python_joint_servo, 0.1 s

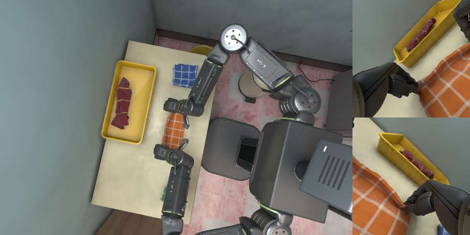R joints 90 37 -116 115 37 -65 97, 501 -106 30, 0 0 -100, 100 1 0, 0, tips 12 32 105, 18 41 105, 4 42 106, -11 38 102, -23 40 92. L joints 99 31 -123 118 42 -66 106, 488 83 52, 0 0 -100, -100 -1 0, 0, tips 13 -36 105, 19 -44 106, 6 -42 105, -10 -38 102, -23 -40 92. Torso joints 666. Base. Camera 443 -5 995, 2 -7 -100, -96 -27 0
right.servo_j([1.562, 0.650, -2.029, 2.007, 0.644, -1.138, 1.698])
right.gripper.move(0.000)
right.move_thumb(0.012, 0.032, 0.105)
right.move_index(0.018, 0.041, 0.105)
right.move_middle(0.004, 0.042, 0.106)
right.move_ring(-0.011, 0.038, 0.102)
right.move_little(-0.023, 0.040, 0.092)
left.servo_j([1.725, 0.536, -2.148, 2.060, 0.730, -1.153, 1.854])
left.gripper.move(0.000)
left.move_thumb(0.013, -0.036, 0.105)
left.move_index(0.019, -0.044, 0.106)
left.move_middle(0.006, -0.042, 0.105)
left.move_ring(-0.010, -0.038, 0.102)
left.move_little(-0.023, -0.040, 0.092)
torso.move(0.666)
base.move(0.000, 0.000, 0.000)

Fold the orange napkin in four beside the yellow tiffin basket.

right.servo_j([1.599, 0.661, -2.025, 2.045, 0.676, -1.158, 1.695])
right.move_thumb(0.017, 0.066, 0.088)
right.move_index(0.016, 0.023, 0.096)
right.move_middle(0.004, 0.032, 0.101)
right.move_little(-0.024, 0.040, 0.092)
left.servo_j([1.723, 0.535, -2.149, 2.058, 0.729, -1.152, 1.855])
left.move_thumb(0.016, -0.068, 0.088)
left.move_index(0.016, -0.025, 0.098)
left.move_middle(0.004, -0.033, 0.100)
left.move_little(-0.024, -0.040, 0.092)
